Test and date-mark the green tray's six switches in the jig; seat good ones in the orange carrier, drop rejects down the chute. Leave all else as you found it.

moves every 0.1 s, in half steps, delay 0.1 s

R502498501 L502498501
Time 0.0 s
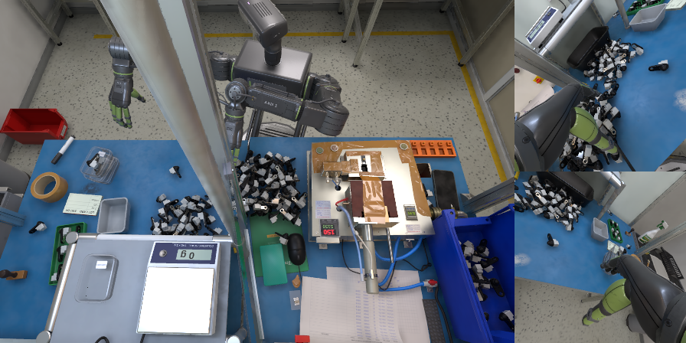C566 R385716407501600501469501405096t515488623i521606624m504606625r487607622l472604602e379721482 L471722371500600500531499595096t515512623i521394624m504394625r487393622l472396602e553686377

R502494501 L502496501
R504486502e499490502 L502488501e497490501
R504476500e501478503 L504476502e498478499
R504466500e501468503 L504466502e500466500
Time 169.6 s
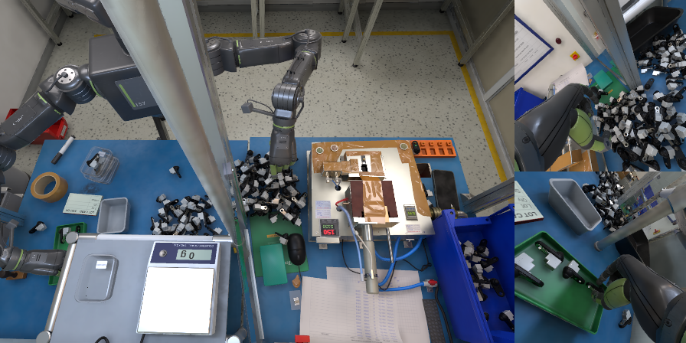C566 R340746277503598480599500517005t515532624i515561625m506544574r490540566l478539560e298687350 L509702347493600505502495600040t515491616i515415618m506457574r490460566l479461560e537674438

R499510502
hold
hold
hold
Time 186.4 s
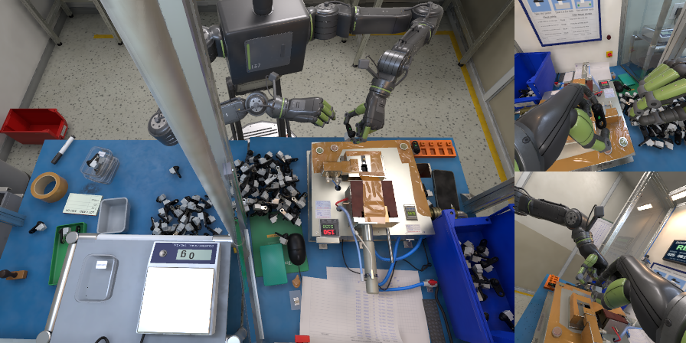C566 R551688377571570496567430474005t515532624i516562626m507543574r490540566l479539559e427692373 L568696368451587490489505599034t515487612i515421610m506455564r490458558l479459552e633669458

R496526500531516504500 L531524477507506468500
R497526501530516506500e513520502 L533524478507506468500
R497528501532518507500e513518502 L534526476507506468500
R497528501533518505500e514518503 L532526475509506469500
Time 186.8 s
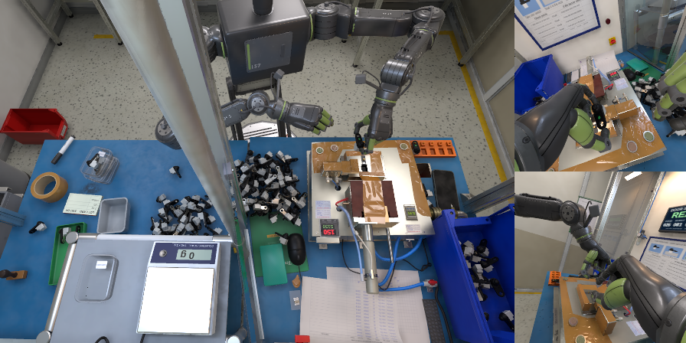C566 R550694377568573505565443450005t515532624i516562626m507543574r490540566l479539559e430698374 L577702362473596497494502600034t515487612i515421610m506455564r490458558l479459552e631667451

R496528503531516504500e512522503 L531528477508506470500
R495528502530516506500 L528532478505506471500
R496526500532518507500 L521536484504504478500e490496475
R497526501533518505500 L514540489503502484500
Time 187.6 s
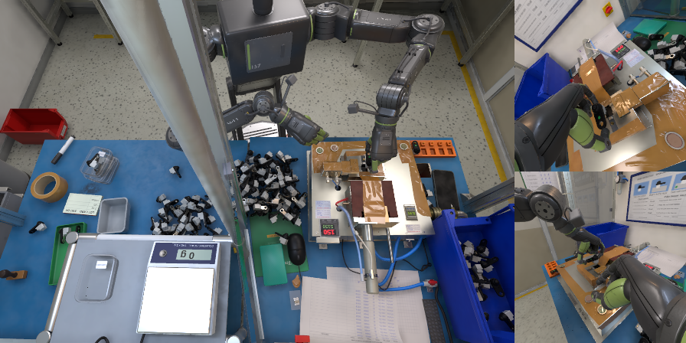C566 R550708377566571523549482415005t515532624i516562626m507543574r490540566l479539559e435707375 L587717356500600504500496600034t515487612i515421610m506455564r490458558l479459552e629667443

R495528502530518506500
R496526500531516504500
R497522501527514504500e505508503
R497518501521510503500
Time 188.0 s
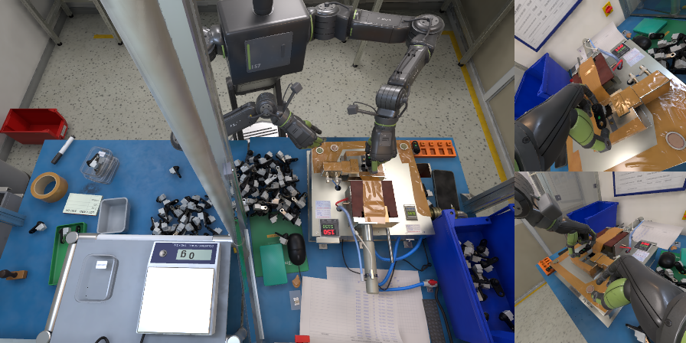C566 R550713378567568530539502408005t515532624i516562626m507543574r490540566l479539559e437710376 L587717356500600504500496600034t515487612i515421610m506455564r490458558l479459552e629668443

R497512501514508503500
R497508501510506503500
R496502503 L496496503
hold
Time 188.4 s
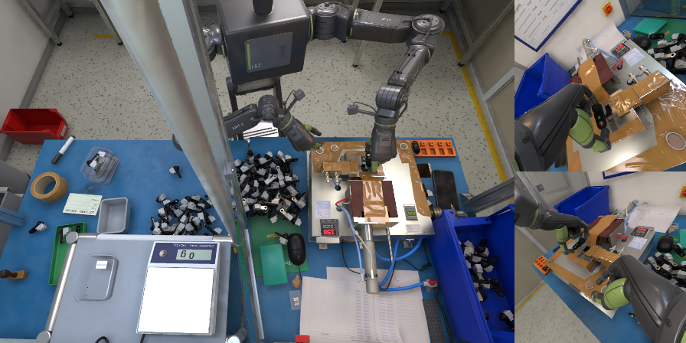C566 R550716378568565534532515407005t515532624i516562626m507543574r490540566l479539559e438711377 L587717356500600504500496600034t515487612i515421610m506455564r490458558l479459552e629667443

R497498501500500500500
hold
hold
hold
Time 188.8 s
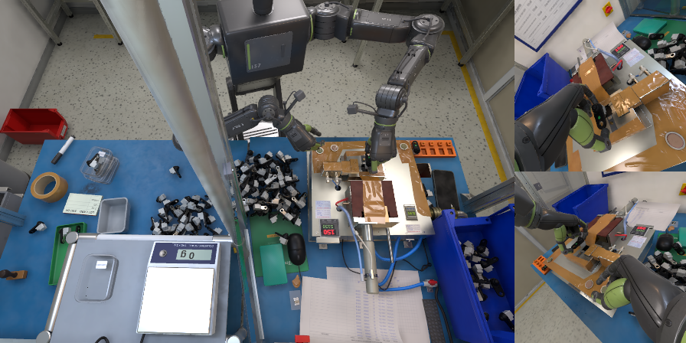C566 R550717378567566534532515407005t515532624i516562626m507543574r490540566l479539559e438711377 L587717356500600504500496600034t515487612i515421610m506455564r490458558l479459552e629667443

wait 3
L494498499496500498500
L489496499493500497500
L489496499493498497500
L491496500
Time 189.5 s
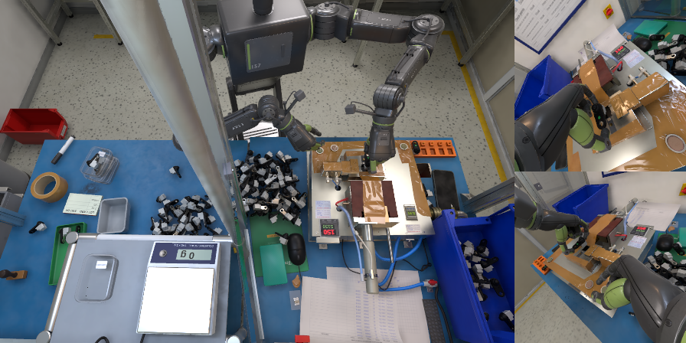C566 R550717378567566534532515407005t515532624i516562626m507543574r490540566l479539559e438711377 L586717356502600501500499600034t515487612i515421610m506455564r490458558l479459552e629667443

L493498501498500499500
hold
hold
hold
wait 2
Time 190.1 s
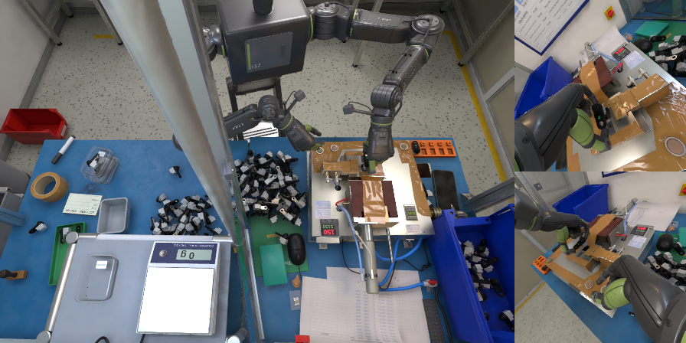C566 R550717378567566534532515407005t515532624i516562626m507543574r490540566l479539559e438711377 L585717355502600499499501600034t515487612i515421610m506455564r490458558l479459552e629668443

L498506504
L499514506
L498514504
L497510501
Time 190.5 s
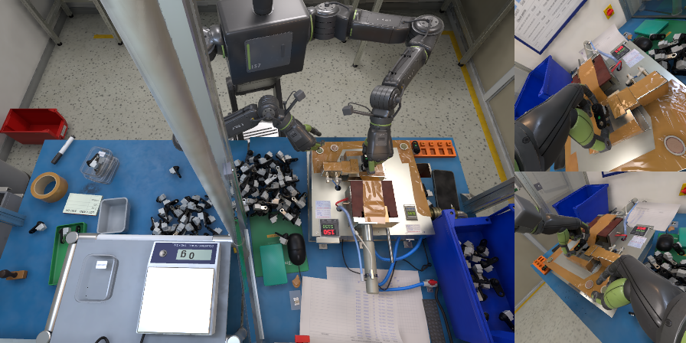C566 R550717378567566534532515407005t515532624i516562626m507543574r490540566l479539559e438711377 L585719356502600499499501600034t515487612i515421610m506455564r490458558l479459552e629668444

L498508499
L497506496
L496506498
L497508501
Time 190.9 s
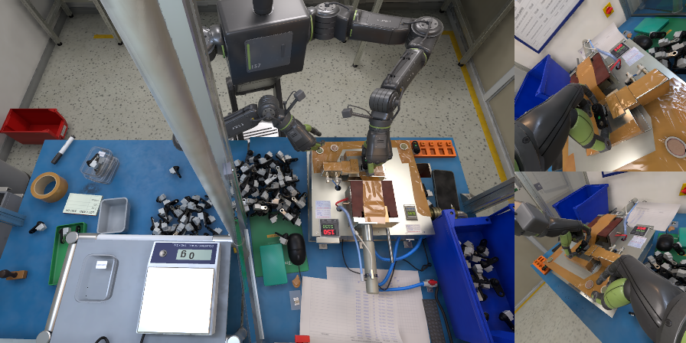C566 R550717378567566534532515407005t515532624i516562626m507543574r490540566l479539559e438711377 L585721355502600499499501600034t515487612i515421610m506455564r490458558l479459552e629669443

L498508504
L498506504
hold
hold
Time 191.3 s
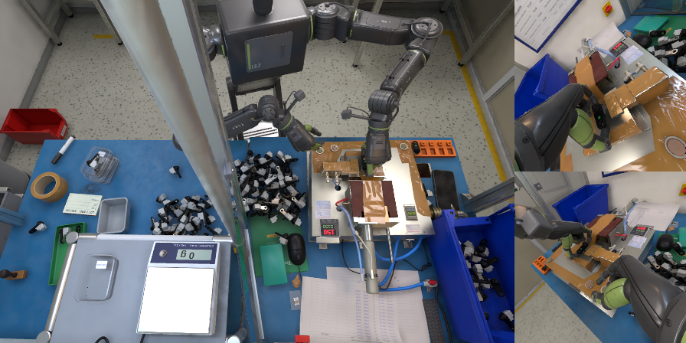C566 R550717378567566534532515407005t515532624i516562626m507543574r490540566l479539559e438711377 L585723355502600499499501600034t515487612i515421610m506455564r490458558l479459552e629670443

L497500501
hold
Lt501496500i500503500
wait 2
Lt501498500i500502500
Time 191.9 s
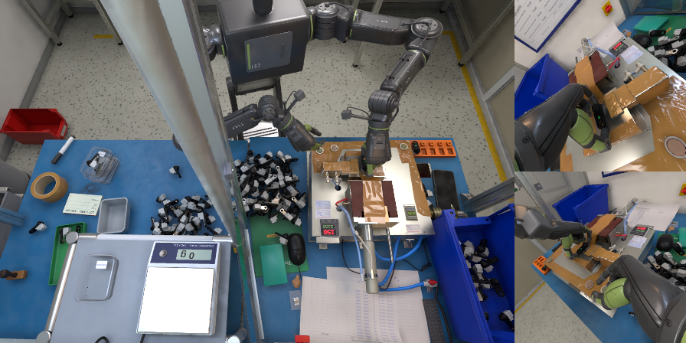C566 R550717378567566534532515407005t515532624i516562626m507543574r490540566l479539559e438711377 L585723355502600499499501600034t515487612i515421611m506455564r490458558l479459552e629670443

Lt499500500i500501500
Lt500502503i500498503
Lt500503506i500497506
Lt500503505
Lt500503504
